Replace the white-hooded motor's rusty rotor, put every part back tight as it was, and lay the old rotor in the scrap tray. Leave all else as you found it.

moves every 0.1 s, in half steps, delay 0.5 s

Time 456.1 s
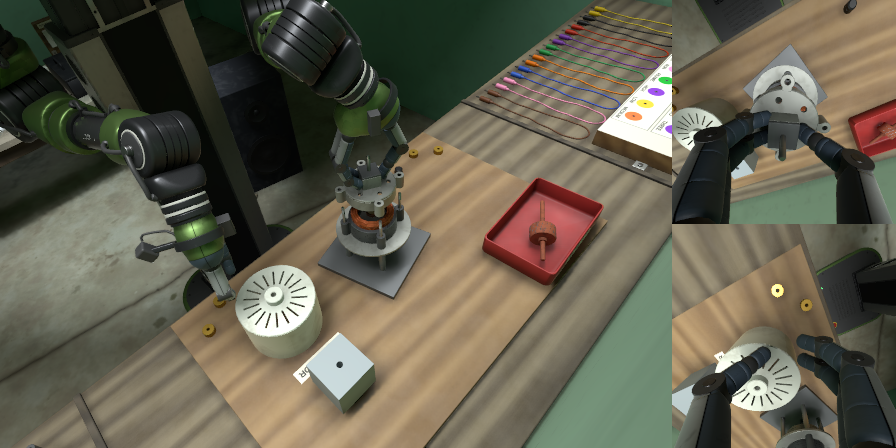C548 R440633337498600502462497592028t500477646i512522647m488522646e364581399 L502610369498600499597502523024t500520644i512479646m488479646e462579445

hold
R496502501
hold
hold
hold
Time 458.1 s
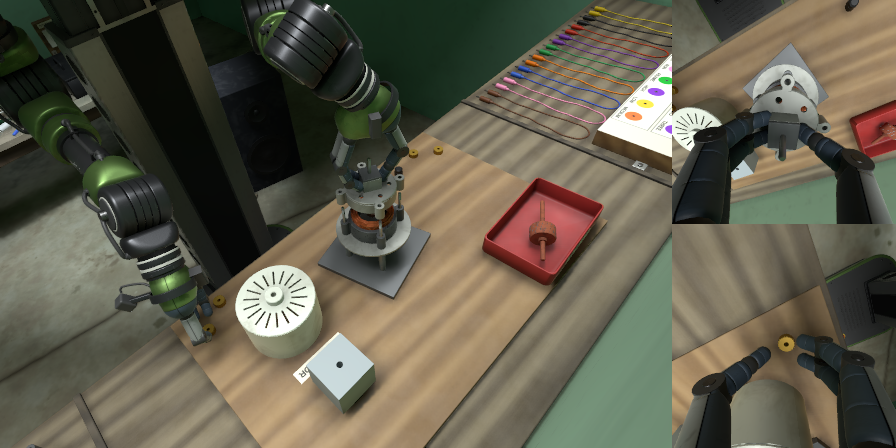C548 R428652331500600501462499592028t500477646i512522647m488522646e361580407 L502611369498600498597503523024t500520644i512479646m488479646e462579445

hold
L499506503
hold
hold
hold
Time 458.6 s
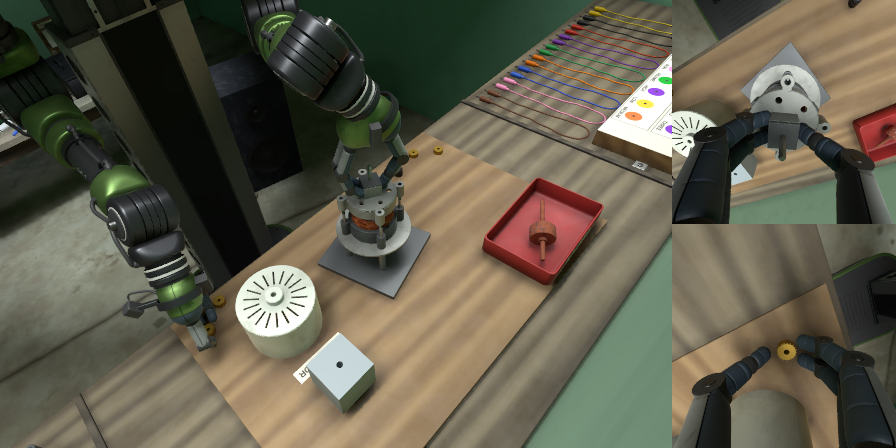C548 R428656331500600500462499592028t500477646i512522647m488522646e361580406 L502615369498600499597503522024t500520644i512479646m488479646e462580446

Rt500505500i500496500m500496500
Rt500506500i500495500m500495500
Ri500495500
Rt500506500i500495500m500495500
Rt500506500i500495500m500495500
Rt500506500i500495500m500495500
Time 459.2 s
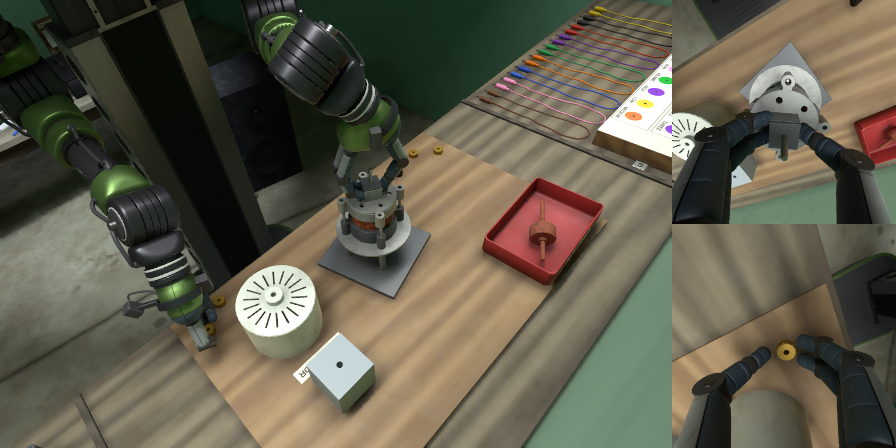C548 R428656331500600500462499592028t500477646i512522647m488522646e361580406 L502617369497600499597503522024t500521645i512480646m488480646e462580447

Rt500501500i500499500m500499500
Rt500504498i500497499m500498499
Rt500508496i500494497m500495497
Rm500495498
Ri500494498m500494498
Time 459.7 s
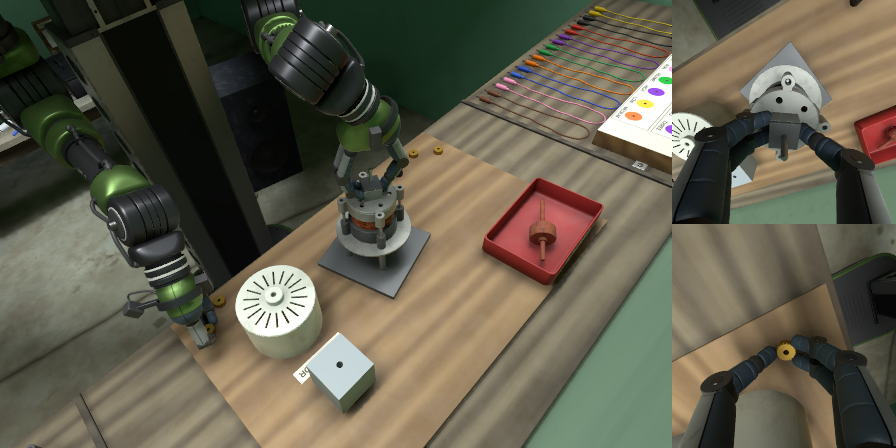C548 R428656331500600500462499592014t500484646i512516647m488516647e361580406 L502617369497600499597503522024t500521645i512480646m488480646e462580447

R499492503i500493498
R499482503t500506498
R499468503
R499460503
R500466500
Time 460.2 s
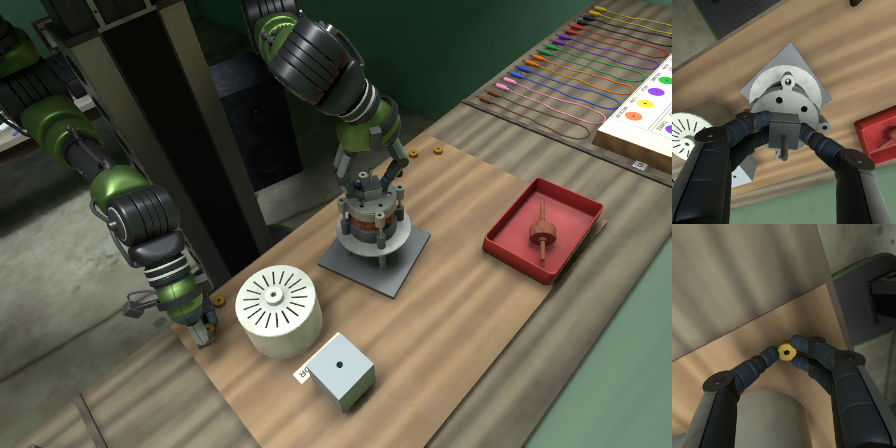C548 R428656331500600500462499592012t500486645i512515647m488515646e361580406 L502617369497600499597503522024t500521645i512480646m488480646e462580447

R500478500
hold
hold
hold
R499498503
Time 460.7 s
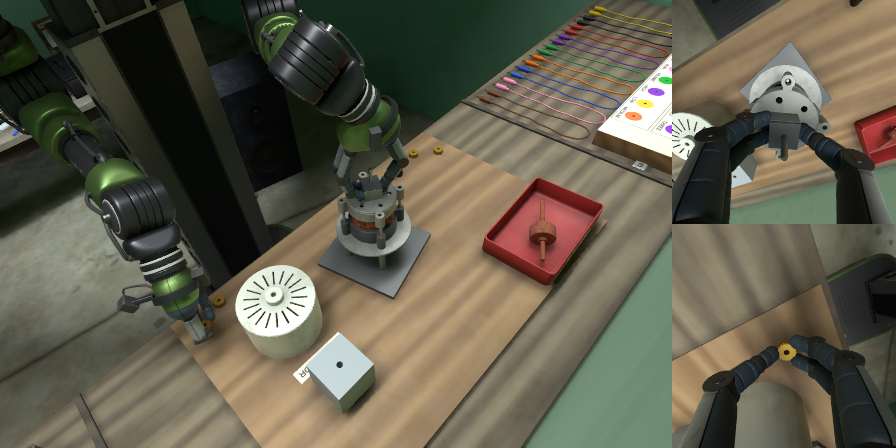C548 R428652331500600500462500592012t500486645i512515647m488515646e361580407 L502617369497600499597503522024t500521645i512480646m488480646e462580447

L499500503
L499510503
L499520503
L499526503
L499526503
L499524503
L499520503499500498500
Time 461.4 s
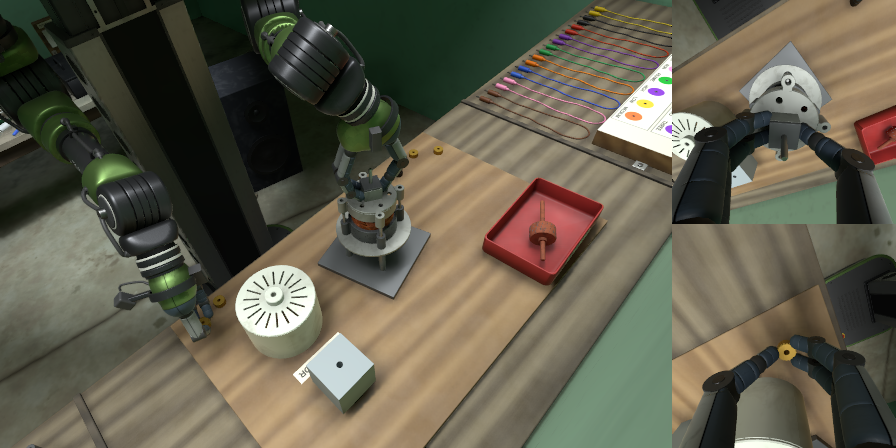C548 R428650331500600500462499592012t500486645i512515647m488515646e360580407 L502617369497600499597503522024t500521645i512480646m488480646e462580447

hold
hold
hold
hold
R511470506 L501500502t500488496i500510497m500511496
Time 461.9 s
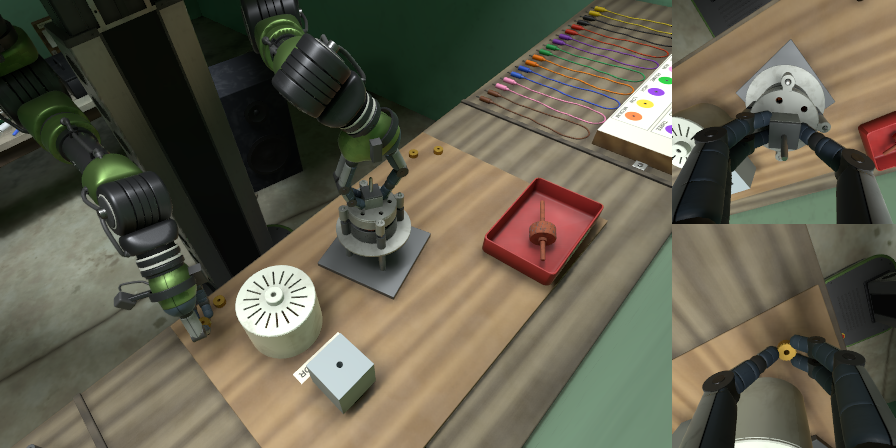C548 R428650331500600500462500592012t500486645i512515647m488515646e360580407 L502622369497600499597503522024t500521645i512480646m488480646e462580448

R527440513 Lt500499500i500501500m500501500
R543408522 Lt500502500i500499500m500499500
R557394530500498500500 L499500503t500503500i500498500m500498500
R572394536 Lt500504500i500497500m500497500
R588404543500496500500 L499494503t500508500i500492500m500492500
R601418549 L499466503t500508500
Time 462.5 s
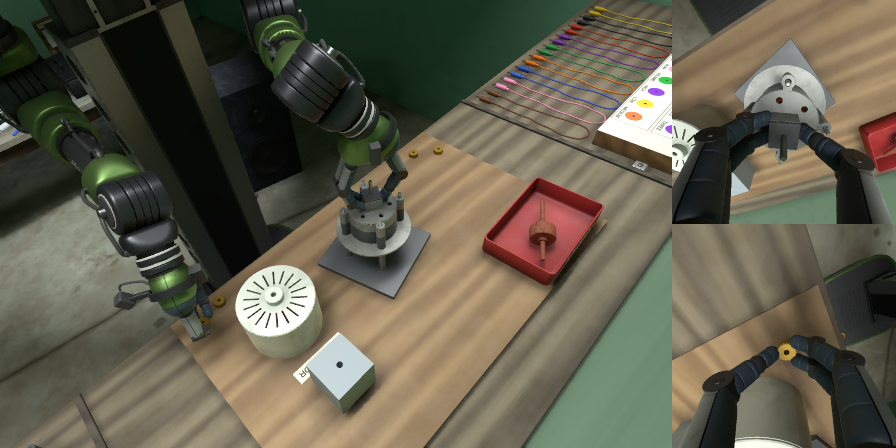C548 R428649331500600500462499592012t500486645i512515647m488515646e360580407 L502623370498600499597502522024t500521645i512480646m488480646e461580448

R609432554 L501430504
R614440556503496501500 L508400516
R617444558 L519390533
R619444557 L538420565i500499500
R619446559502496499500 L553464593m500499500
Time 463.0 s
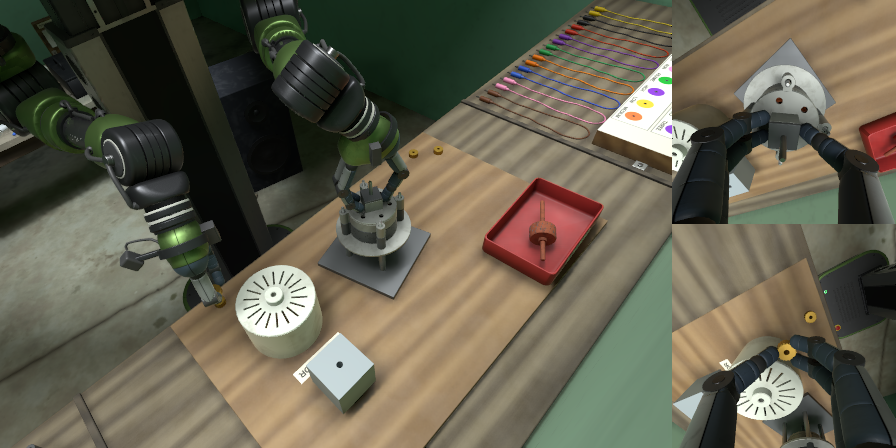C548 R440631336500600500461500592012t500486645i512515647m488515646e362581401 L502623370498600499597502522034t500526645i512475646m488475646e461580448

R619444559 L564514610502500499500
R619446559502496499500 L566544614
R619446559502496499500 L565564612
R619448557 L564574610501498497500
R619454559500496500500 L564580608
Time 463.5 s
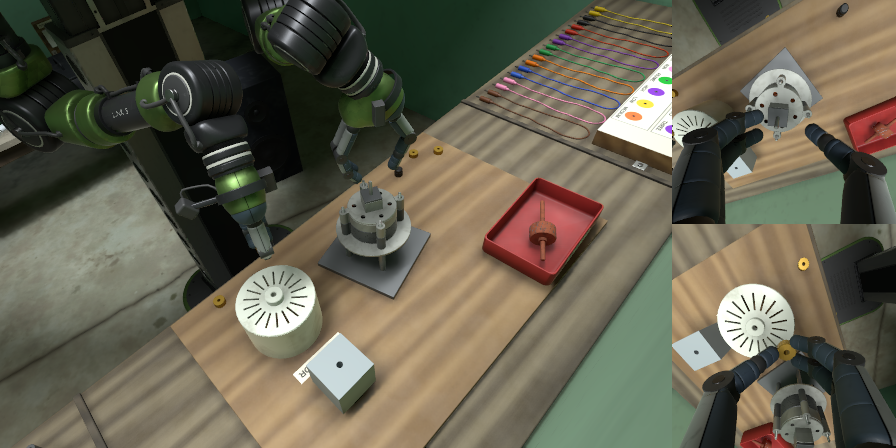C548 R462619347499600500459499591012t500486645i512515647m488515646e376582392 L504607373498600498597502522045t500532645i512470646m488470646e462580448

R621464558500496500500 L561582607
R624476559500496500500 L561582607
R621494558502496499500 L561580607
R598528548 L561580607501500497500
R569562535 L561580607
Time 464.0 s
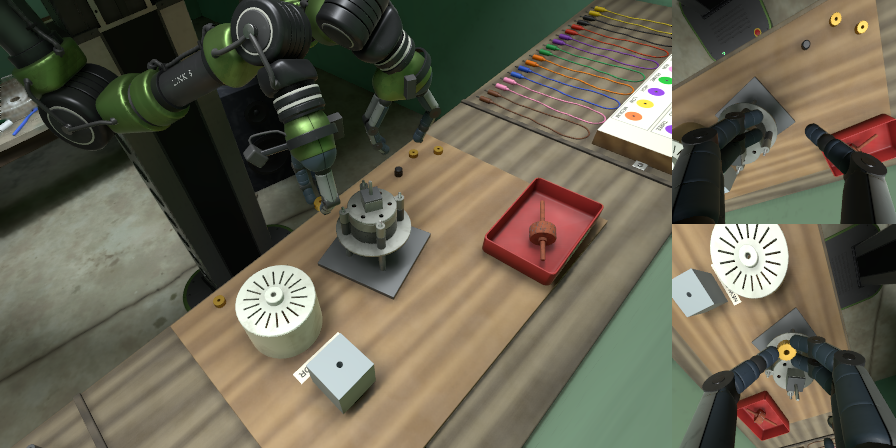C548 R485608358499600501457499590012t500486645i512515647m488515646e398580388 L517614395498600499597502522046t500532645i512469646m488469646e459582463

R538580520 L558580606
R516576509 L557578602
R503554503 L550572590
L541562572
L526542546
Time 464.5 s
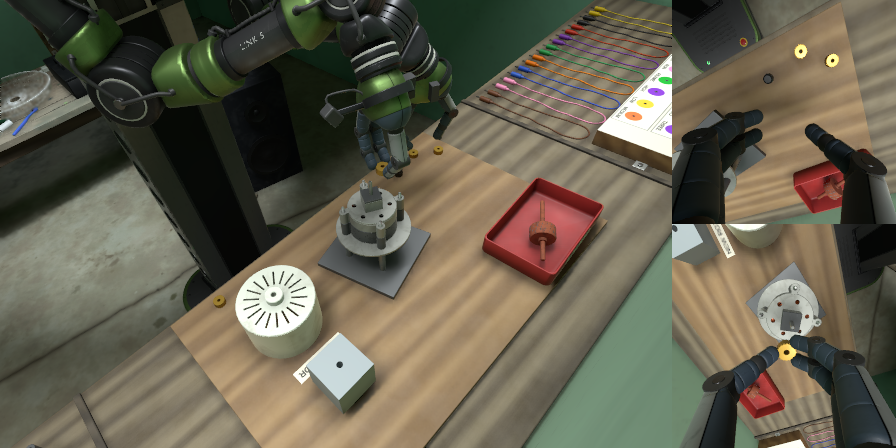C548 R509605369498600501455498589012t500486645i512515647m488515646e419572389 L530630416498600499597502523046t500532645i512469646m488469646e452582472

L514522525
L504506511501500497500
hold
hold
hold
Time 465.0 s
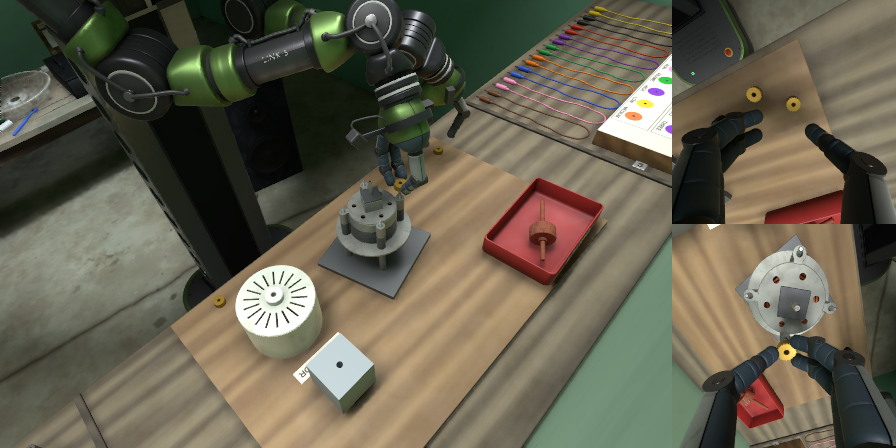C548 R514618372499600502454498589012t500486645i512515647m488515646e421571390 L541646435499600499597501523046t500532645i512469646m488469646e449582472

hold
hold
R497498499 L497498499
L497498497
hold
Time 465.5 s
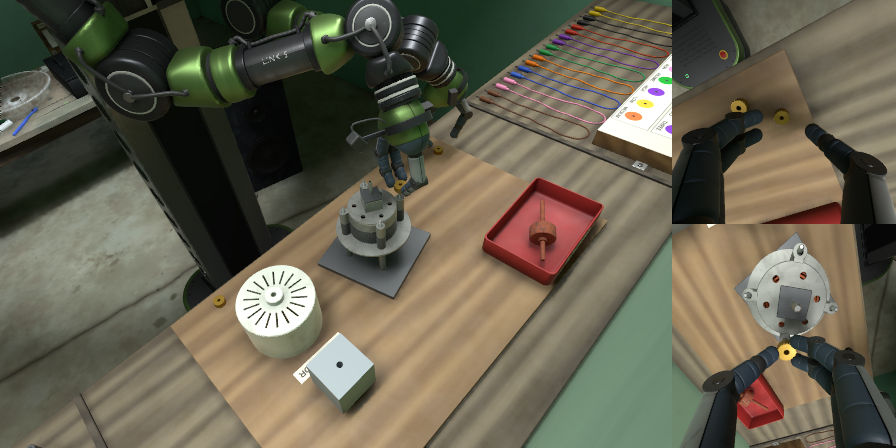C548 R514619372499600502454498589012t500486645i512515647m488515646e421571390 L543649438500600500597500523046t500532645i512469646m488469646e449582471

hold
R496498500
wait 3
R497504499 L496498501500498500500t500496500i500505500m500504500
R496510500
R496514500 Lt500496500m500504500
R496516500 Lt500496500i500505500m500504500
R496516500 L497498499t500496500i500505500m500504500
R497516499500502500500 Lt500496500m500504500
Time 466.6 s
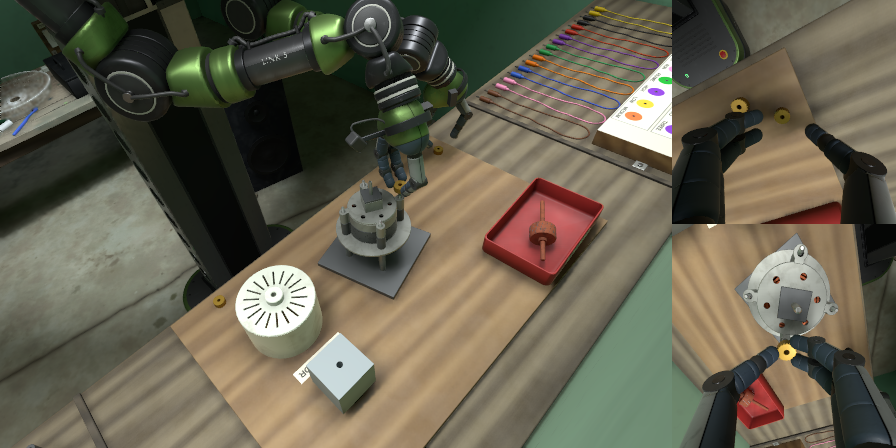C548 R514618372499600502454498589012t500486645i512515647m488515646e421571390 L543649438500600500597500523046t500532645i512469646m488469646e449582471

R497510499500516500500 Lt500499500i500501500m500501500
R497504499500532500500t500506498i500492497 Lt500496499i500503499m500503499
R496500500500544500500 Lt500499500i500501500m500500501
R496500500500550500500 Lt500496500i500503500m500502500
R496500500500552500500 Lt500500501i500499501m500501501
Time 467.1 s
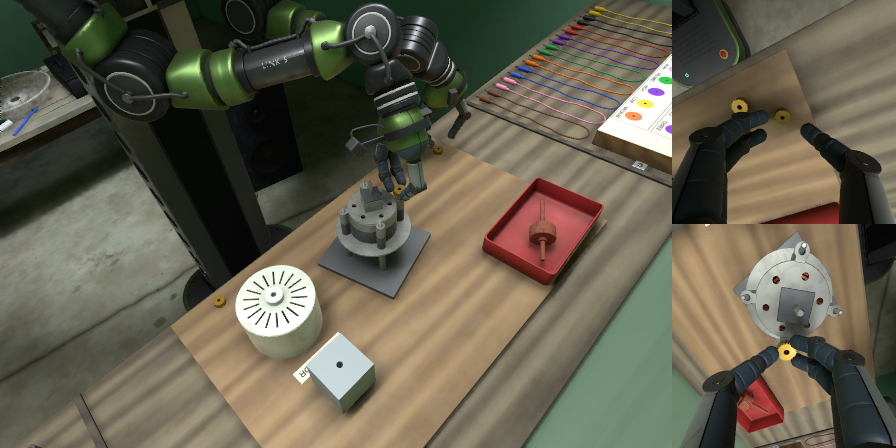C548 R514621371499600502454498589012t500486645i512515647m488515646e420571390 L543649438500600500597500524034t500526645i512476646m488475646e449582471

R496500500500550500500 L498502501t500498500i500502500m500502500
R496500500500536500500 L498518501t500501500i500499500m500501500
R496498500500522500500 L498536501t500501500i500499500
L497542499
L497538499
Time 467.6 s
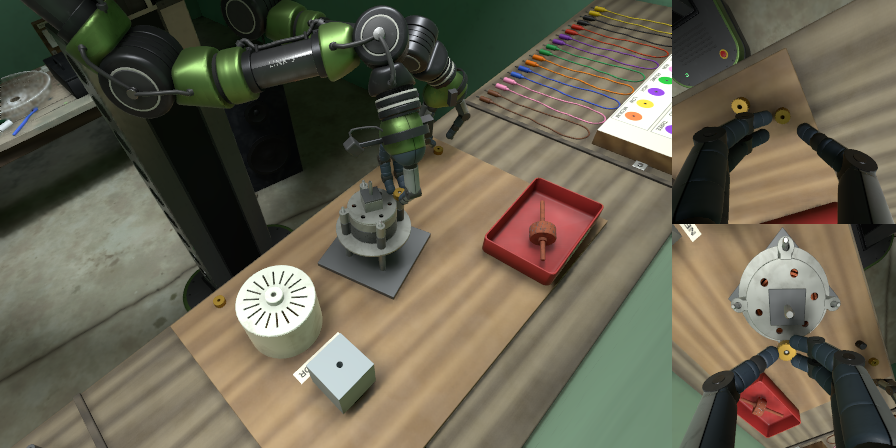C548 R514623371499600502473498596011t500486645i512514646m488514646e423569390 L543649438500600500597500524028t500523645i512479646m488477646e449582471

L497524499
hold
hold
hold
hold
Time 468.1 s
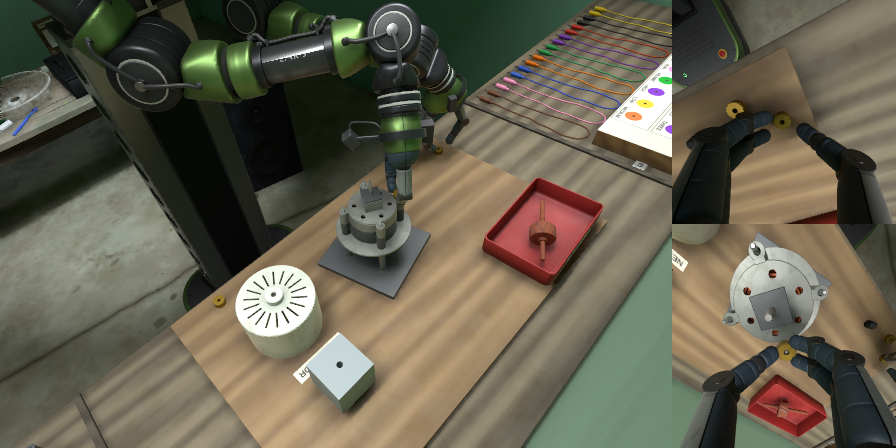C548 R514623371500600502496498600011t500486645i512514646m488514646e427567390 L543653438499600500597501524027t500523645i512479646m488478647e450582471

Rt500503499i500496499m500497499
Rt500499500i500499500m500499500
Rt500498500i500502500m500502500
Rt500497500i500503500m500503500
Rt500497500i500504500m500504500
R498500501t500497500
hold
Rt500498500
R493498503
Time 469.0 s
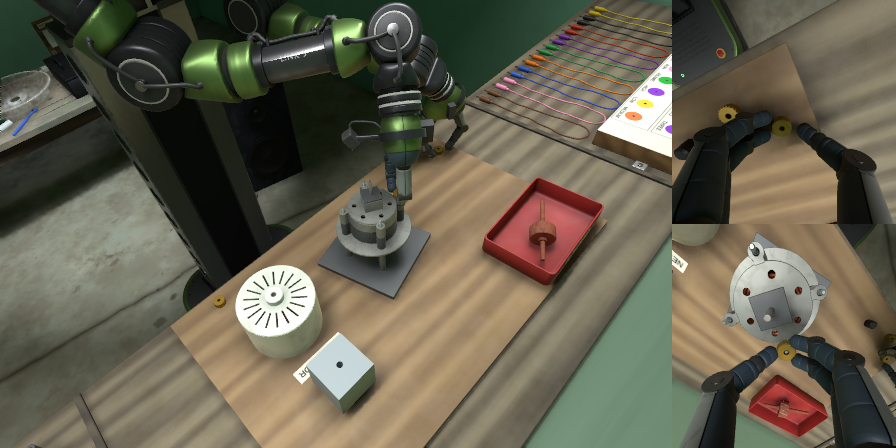C548 R514623371500600502496498600015t500484646i512516647m488516647e427567390 L543656438500600500597500524027t500523645i512478646m488478647e450582471

R482498505496500500500
R475500497
R476500482496500500500
R491498476
R514498482
R537500490m500494499
R554500494m500491498
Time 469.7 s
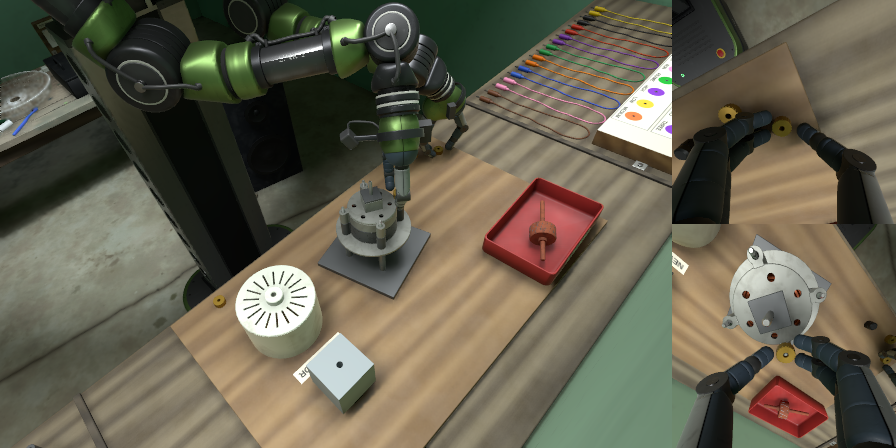C548 R513623372500600501496499600022t500480646i512519647m488519647e426568391 L543656438500600500597500524027t500523645i512478646m488478647e450582471

R546498514m500490498
R527496541i500494499
R494498550i500490498m500499500
R464498535m500502501
R446498515i500499500
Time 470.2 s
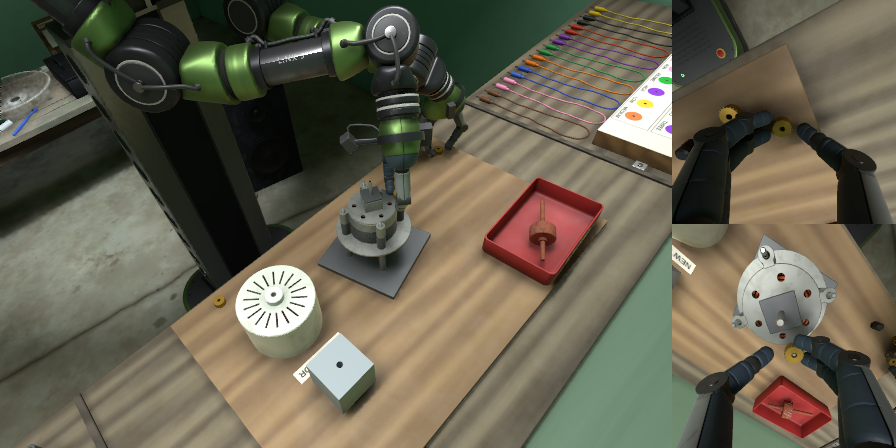C548 R514623369499600500496500600026t500480646i512521647m488524648e426568390 L543656438500600500597500524027t500523645i512478646m488478647e450582471

R433498505i500501500m500502500
R440500489
R469500465t500508498
R507498452t500506498
R535500463t500502500
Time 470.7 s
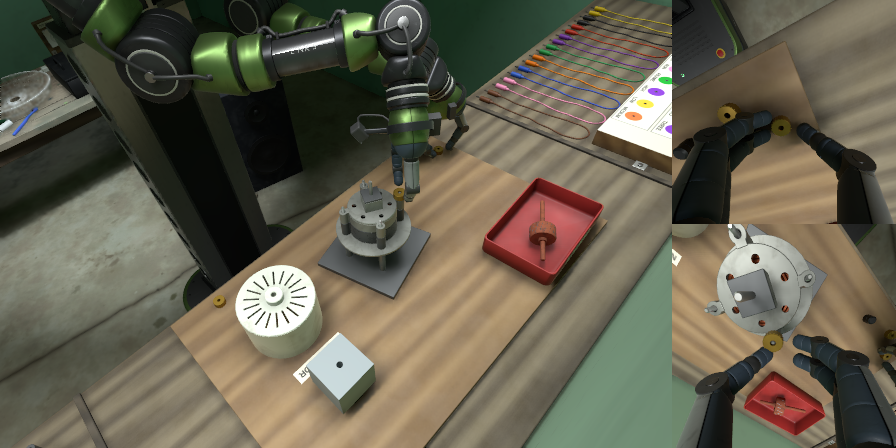C548 R516623375500600500496500600023t500477646i512518647m488517647e430565392 L543656437500600500597500524027t500523645i512478646m488478647e450582471

R552500480t500499500
R561498491
R547498512t500499500m500492498
R523496543i500494498m500496499
R490498551i500490498m500499500
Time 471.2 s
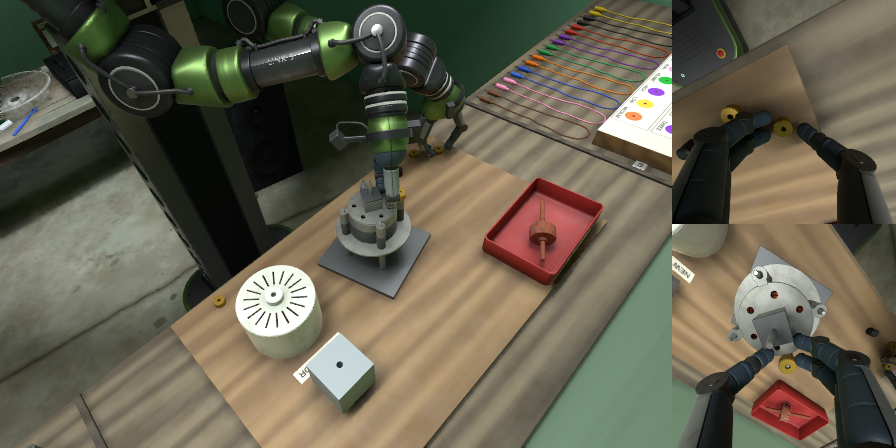C548 R510623370500600500496500600022t500481645i512519647m488521647e422570391 L543656438500600500597500524027t500523645i512478646m488478647e450582471

R463498538
R446498515i500499500
R435498504
R440500489t500506499
R469498465t500509498
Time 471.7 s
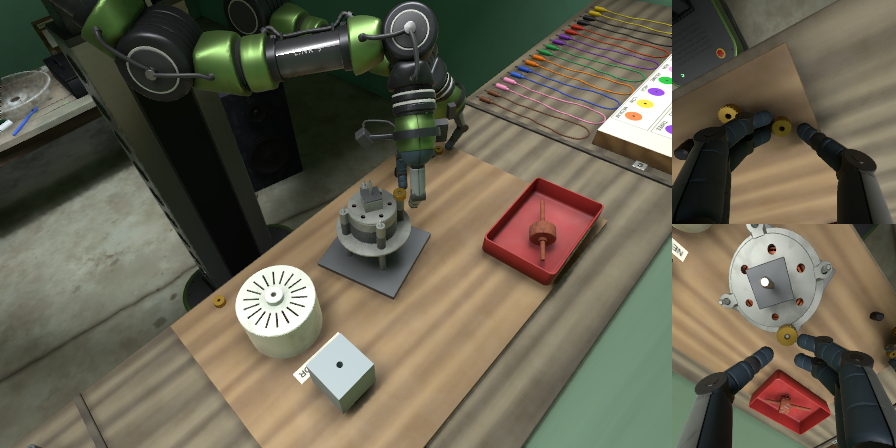C548 R519623372499600500496500600023t500480645i512521647m488518646e432564391 L543656437500600500597500524027t500523645i512478646m488478647e450582471

R505498453
R534500461t500501500
R550500480
R561498491
R547498512t500499500m500493498
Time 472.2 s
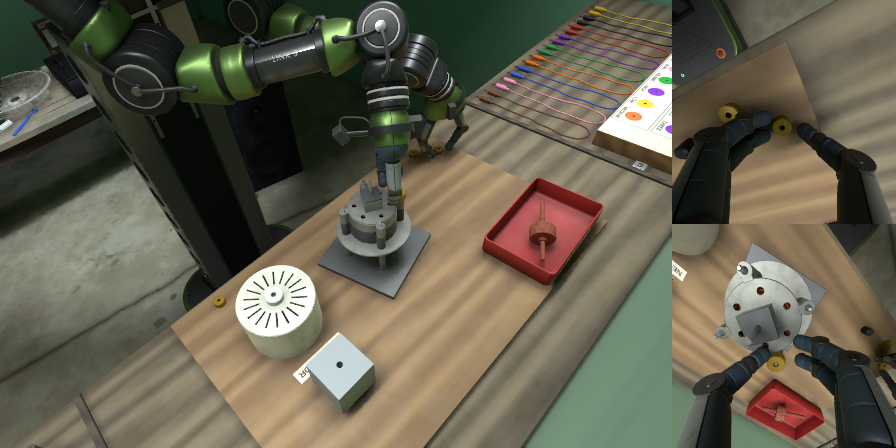C548 R509623374500600500496500600023t500478646i512519647m488519646e423570392 L543656437500600500597500524027t500523645i512478646m488478647e450582471

R525496542
R490498551i500491498m500499500
R463498536
R446498515i500499500
R435498504
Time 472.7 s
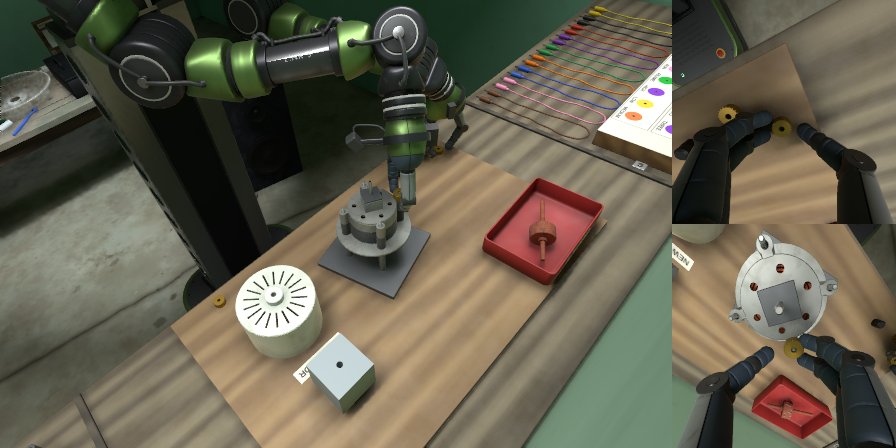C548 R516623369499600500496500600026t500480646i512527648m488520647e428566390 L543656438500600500597500524027t500523645i512478646m488478647e450582471

R440500489t500506499
R469498465t500509498
R505498453
R534500461t500501500
R550500480t500499500
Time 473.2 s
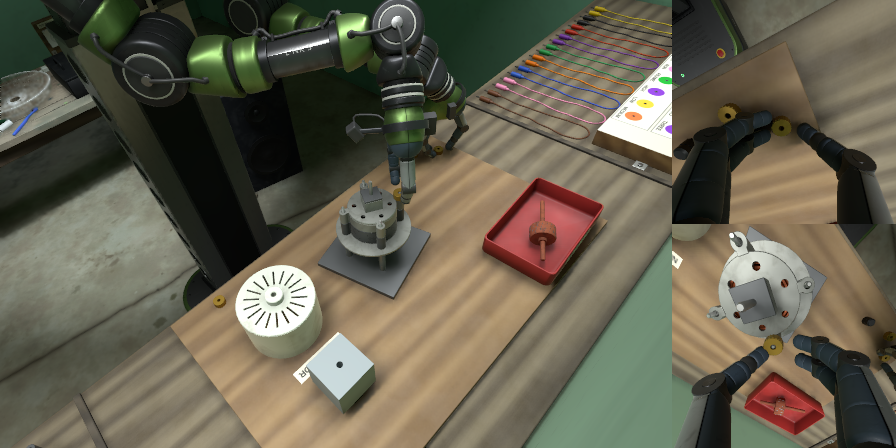C548 R514623375500600500496500600028t500473647i512518647m488519647e428567392 L543656437500600500597500524027t500523645i512478646m488478647e450582471

R561498491
R547498512m500492498
R525496542m500496499
R490498551i500490497m500499499
R463498538i500495498m500501500
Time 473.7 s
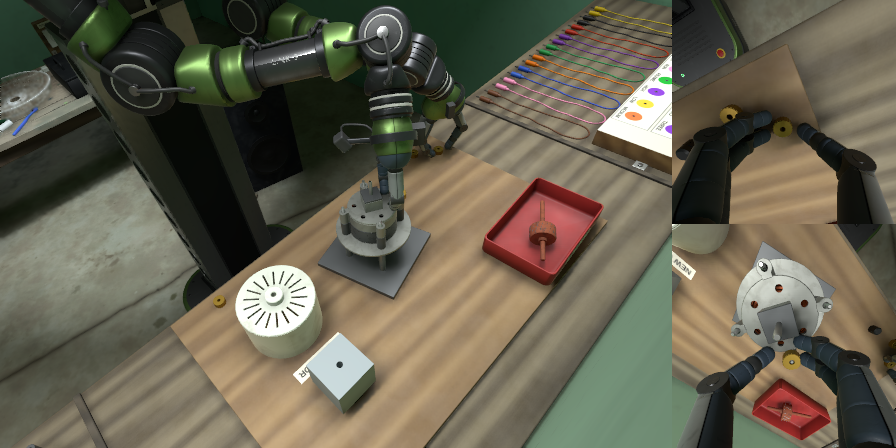C548 R512623370500600500496500600024t500481645i512519647m488525648e424569390 L543656438500600500597500524027t500523645i512478646m488478647e450582471

R446498515i500499499
R435498504i500501500
R440500489i500501501
R469500465t500509498
R505498453
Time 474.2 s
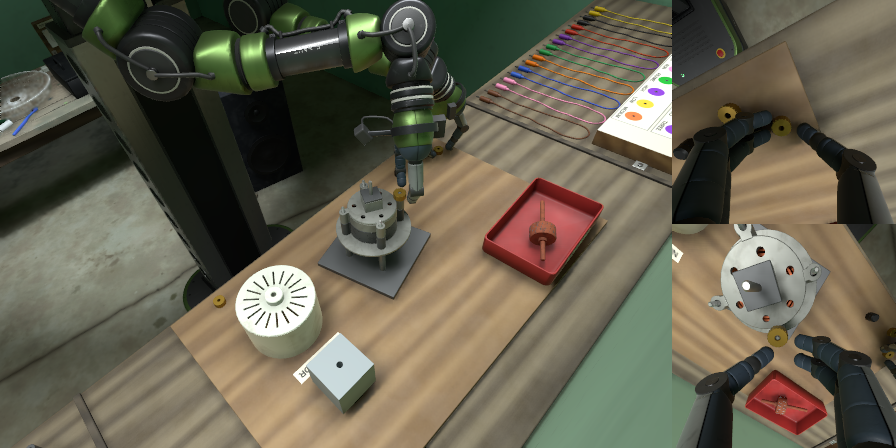C548 R518623374499600500496500600021t500480645i512519646m488518646e431564392 L543656437500600500597500524027t500523645i512478646m488478647e450582471

R532500462t500501500
R550500480
R561498491m500495499
R547498512m500492498
R525496542m500496499
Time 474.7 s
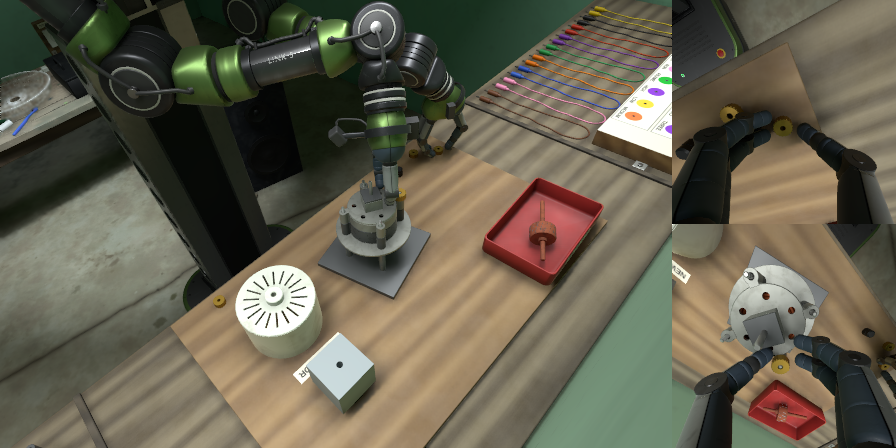C548 R509623372500600500496500600022t500480645i512519647m488519646e422570392 L543656438500600500597500524027t500523645i512478646m488478647e450582471

R490498551i500491498m500499500
R463498538
R446498515i500499499
R435498504
R440500489i500501500
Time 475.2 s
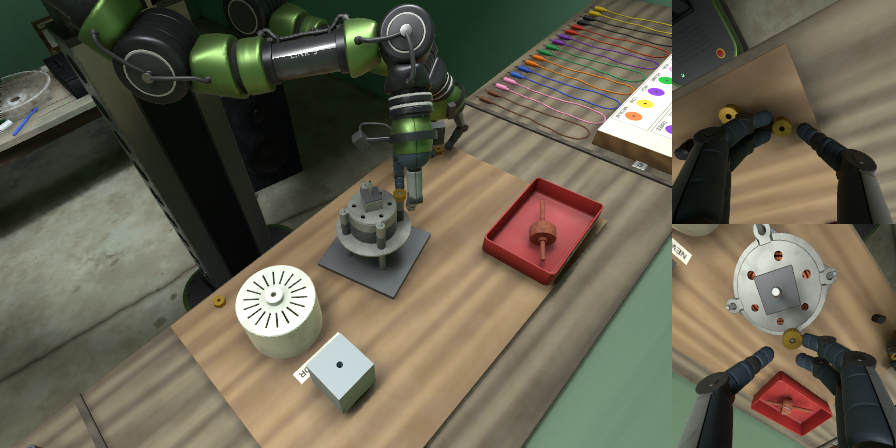C548 R518623370499600500496500600025t500480645i512525648m488519646e431565390 L543656438500600500597500524027t500523645i512478646m488478647e450582471

R469500465t500509498
R505498453
R532500462t500501499
R550500480t500499500
R561498491
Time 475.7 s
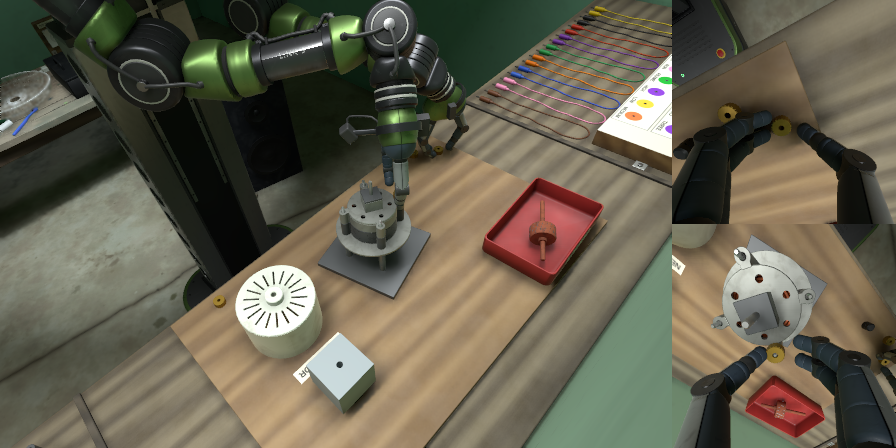C548 R511623374500600500496500600028t500474647i512519646m488519647e425568392 L543656437500600500597500524027t500523645i512478646m488478647e450582471

R547498512m500492498
R525494542i500494499m500496499
R490498551i500490498m500499500
R463498538i500495499
R446498515i500499499
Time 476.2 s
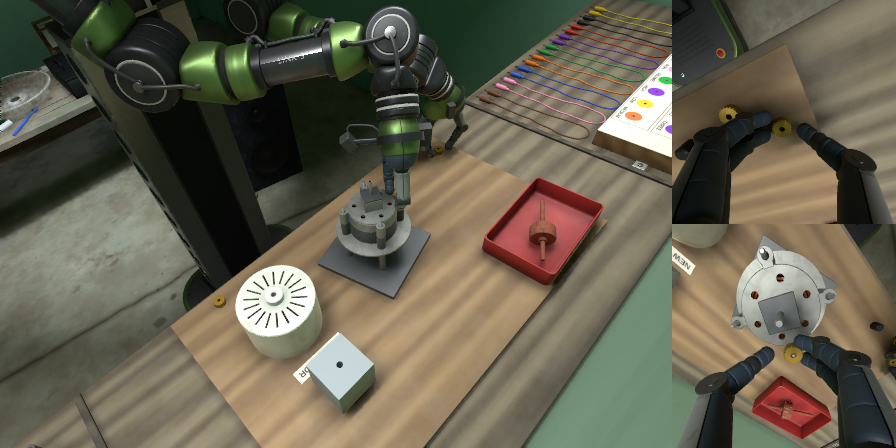C548 R514623369499600500496500600025t500480645i512521647m488523648e426568390 L543656438500600500597500524027t500523645i512478646m488478647e450582471

R435498504i500501500
R447502495t500505499
R489502483t500508499
R521498477t500507499
R528498478t500502500
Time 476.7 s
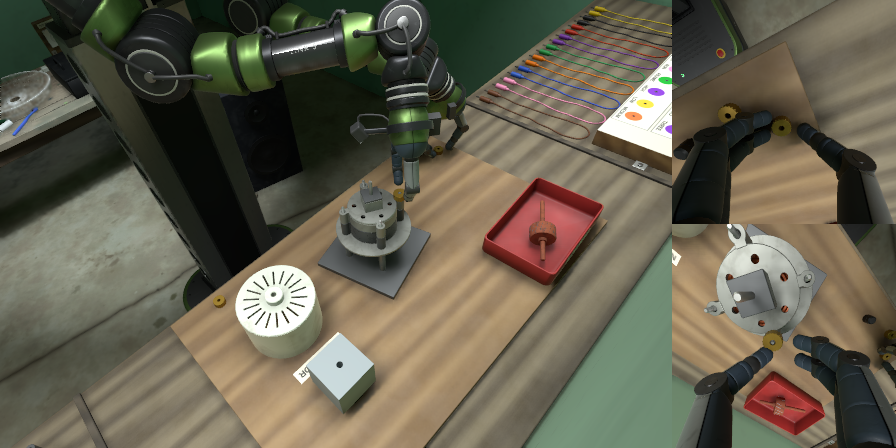C548 R517623375500600500496500600024t500477646i512518646m488519647e430565392 L543656437500600500597500524027t500523645i512478646m488478647e450582471

hold
Rt500499500
hold
hold
hold
